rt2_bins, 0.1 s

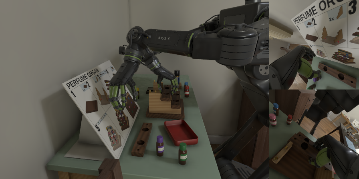R 395 -15 881, -1 -1 -100, -98 20 1, 35, tips 15 20 124, 21 71 125, 4 70 125, -13 69 121, -28 68 109. L 601 260 947, -22 5 -97, -84 -53 16, 56, tips 15 -12 125, 21 -82 125, 4 -83 125, -12 -83 122, -27 -81 111. Base. Camera 594 846 1185, -4 -95 -31, -100 5 -4

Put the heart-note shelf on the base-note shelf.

0 128 128 128 128 128 128 198 129 122 129 128 130 129 128 129 128 128 128 128 128 128 128 128 128 128 128 128 128 107 128 128 128 128 128 128 128 128 128 128 128 128 128 128 128 128 128 128
